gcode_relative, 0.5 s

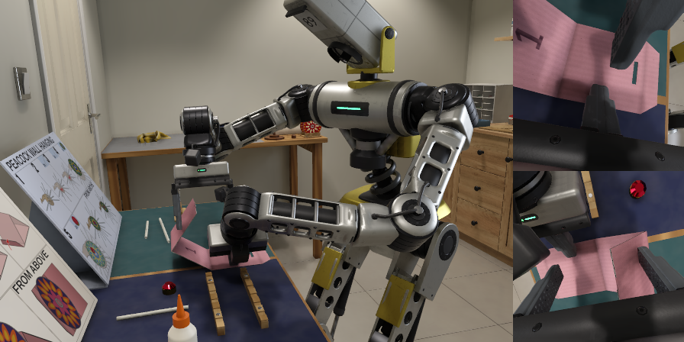R 502 -43 102, 9 19 -98, 91 -41 1, 95. L 459 -6 17, -27 -60 -75, -91 41 0, 0. Base. Camera 898 688 399, -57 -79 -23, -80 60 -4

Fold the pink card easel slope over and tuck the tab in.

T1 G91 G1 X-65.2 Y29.7 Z11.6 A0.0 B0.0 C0.0 S95.0
